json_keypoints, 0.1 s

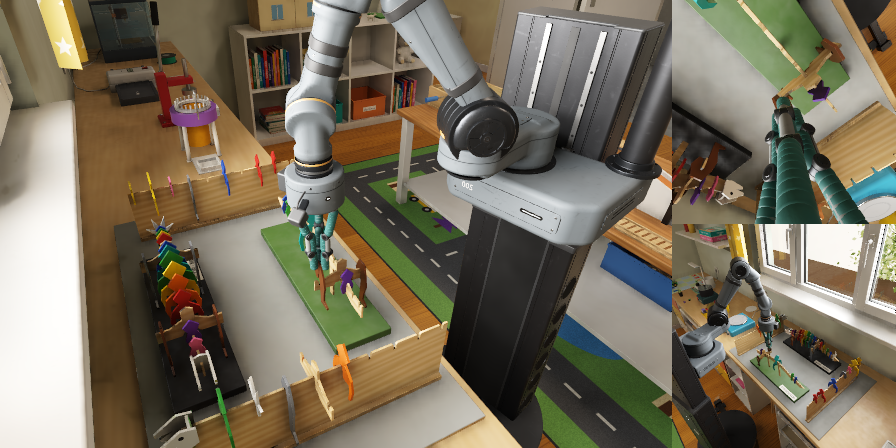R 414 -153 162, -3 0 -100, -97 24 3, 8. Base. Camera 832 391 710, -53 -63 -56, -76 65 0
{"arm": {"points": [417.8, -153.7, 282.3, 428.1, -156.6, 161.9, 400.8, -149.9, 162.7]}, "base": [0.0, 0.0, 0.000]}

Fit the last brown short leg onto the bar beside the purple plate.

{"arm": {"points": [417.7, -153.6, 271.0, 424.4, -155.8, 150.7, 404.9, -151.0, 151.3]}}
